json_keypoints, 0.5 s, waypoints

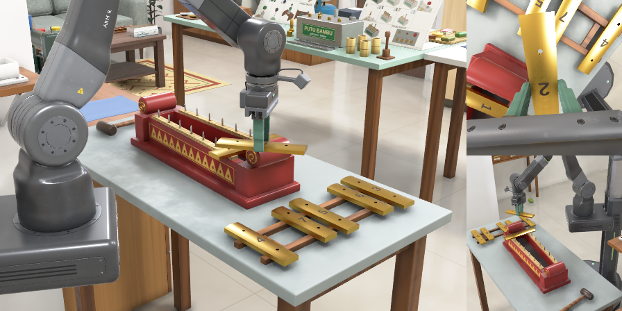R 490 107 955, 0 -1 -100, -45 -89 1, 41. Base. Camera 187 -1141 1441, 18 91 -37, 98 -19 -1
{"arm": {"points": [489.8, 107.6, 1074.7, 503.5, 133.9, 954.5, 475.9, 79.8, 954.8]}, "base": [0.0, 0.0, 0.000]}

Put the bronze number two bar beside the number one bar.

{"arm": {"points": [473.2, 232.0, 1074.7, 471.2, 257.5, 954.7, 475.6, 207.0, 954.6]}, "base": [0.1, -0.3, 0.000]}
